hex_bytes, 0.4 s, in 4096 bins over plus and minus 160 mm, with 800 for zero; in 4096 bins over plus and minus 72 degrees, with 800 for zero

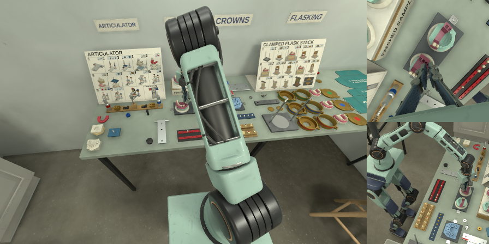R 17 591 623, -1 100 1, 83 1 -56, 7. Base. Camera 674, 0 79 61, 100 0 0

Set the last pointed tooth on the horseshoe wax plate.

8037FF87D800800800F12800800800
